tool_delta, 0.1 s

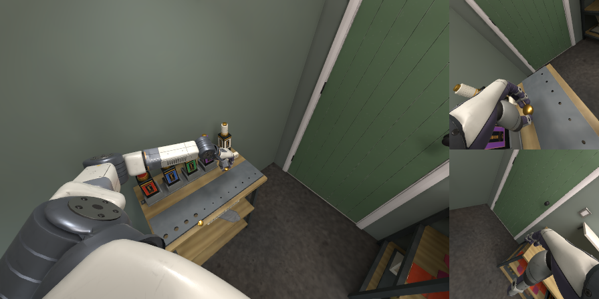R 586 373 -4, 0 100 0, 53 0 85, 96, tips 15 -12 123, 21 106 124, 4 106 125, -13 107 122, -28 104 102. L 8 627 521, 0 100 2, -74 1 -67, 20, tips 14 -27 125, 24 -63 126, 6 -62 126, -10 -41 60, -22 -40 55. Base. Head 32 44. Camera 765, 0 69 72, 100 0 0

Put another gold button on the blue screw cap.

R500500500500500500500 L471543471500500502486t500493499i500503499m500502499r500500500l500500500 B500500500
